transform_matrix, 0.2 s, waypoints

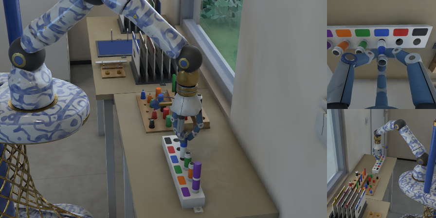R 583 -78 108, -1 0 -100, 14 99 0, 15, tips 0 -14 146, 14 8 147, -13 8 146. Base. Camera 758 -1243 867, -18 85 -49, 98 22 3
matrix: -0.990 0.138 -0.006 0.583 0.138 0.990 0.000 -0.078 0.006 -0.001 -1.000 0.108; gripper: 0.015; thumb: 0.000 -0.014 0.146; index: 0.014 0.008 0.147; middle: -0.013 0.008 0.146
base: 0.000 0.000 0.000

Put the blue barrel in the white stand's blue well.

matrix: -0.991 0.131 -0.008 0.583 0.131 0.991 -0.001 -0.078 0.008 -0.002 -1.000 0.108; gripper: 0.000; thumb: 0.000 0.000 0.139; index: -0.005 -0.005 0.134; middle: 0.004 0.001 0.137
